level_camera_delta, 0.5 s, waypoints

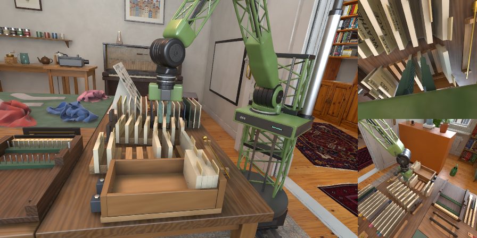R -37 238 664, 0 100 0, 100 0 9, 16. Base. Camera 346, 2 31 95, 100 -7 0

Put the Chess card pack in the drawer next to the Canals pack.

R467507588501503500500
